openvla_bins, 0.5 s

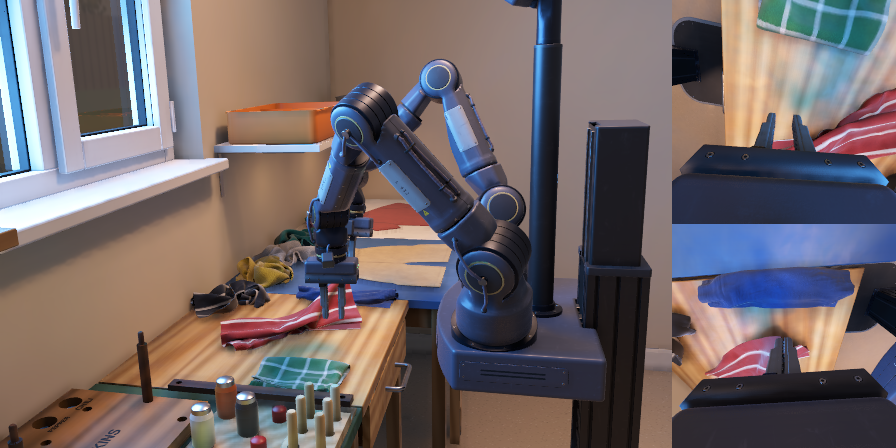R 30 102 1662, -6 100 4, 97 6 -22, 1. L -5 193 1444, 4 97 22, -99 0 16, 24. Base. Camera 1353, -4 -97 -23

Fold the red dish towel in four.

128 128 127 128 128 128 0 147 127 164 127 107 123 55 128 128 128
